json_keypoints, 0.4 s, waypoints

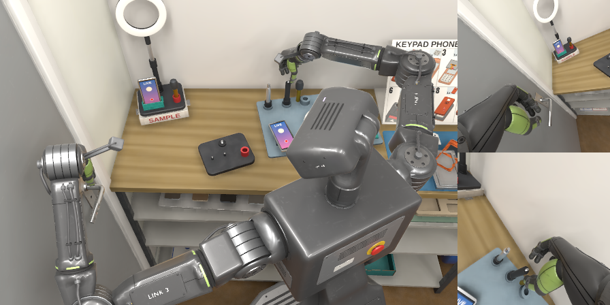R 623 -260 153, 0 -1 -100, 100 -8 0, 34, tips 15 23 124, 24 72 125, 6 72 125, -10 40 66, -21 39 60. L 367 458 343, 0 0 -100, -100 0 0, 4, tips 15 -37 124, 24 -56 125, 6 -56 125, -10 -41 66, -21 -39 59. Base. Camera -313 385 1148, 57 -24 -78, -45 -89 -5
{"right": {"points": [622.5, -259.4, 272.5, 595.9, -258.0, 152.4, 649.9, -262.3, 152.6], "thumb": [15.2, 22.7, 124.1], "index": [23.8, 71.9, 125.1], "middle": [5.9, 71.7, 124.9], "ring": [-10.0, 40.1, 66.0], "little": [-21.3, 39.0, 59.6]}, "left": {"points": [367.7, 458.5, 462.8, 355.5, 458.3, 342.8, 379.5, 458.3, 342.7], "thumb": [15.1, -37.4, 124.4], "index": [23.5, -56.3, 125.3], "middle": [6.3, -56.4, 125.0], "ring": [-9.9, -40.7, 66.1], "little": [-21.4, -38.9, 59.5]}, "base": [0.0, 0.0, 0.000]}

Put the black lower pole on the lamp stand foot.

{"right": {"points": [620.8, -253.8, 228.5, 602.2, -253.3, 108.5, 640.0, -256.3, 108.6], "thumb": [15.2, 30.7, 123.6], "index": [23.8, 65.0, 125.1], "middle": [5.9, 65.5, 124.9], "ring": [-9.9, 40.5, 66.2], "little": [-20.6, 39.0, 59.0]}, "left": {"points": [368.3, 459.2, 462.6, 356.2, 459.2, 342.6, 380.2, 459.2, 342.5], "thumb": [15.1, -37.5, 124.4], "index": [23.6, -56.0, 125.5], "middle": [6.3, -56.5, 124.8], "ring": [-9.9, -39.7, 66.1], "little": [-21.3, -38.9, 60.1]}, "base": [0.1, 0.2, 0.000]}
